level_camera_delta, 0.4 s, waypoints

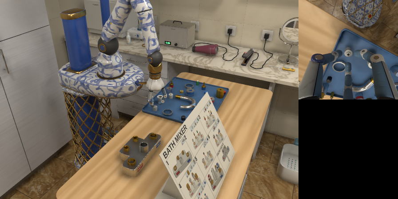R 18 756 1224, -1 100 1, 52 -1 86, 35, tips 0 -26 147, 22 13 147, -22 12 146. Base. Camera 810, -1 52 86, 100 2 0

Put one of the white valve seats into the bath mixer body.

R500523500499500500501t500500500i500500500m500500500 B500500500
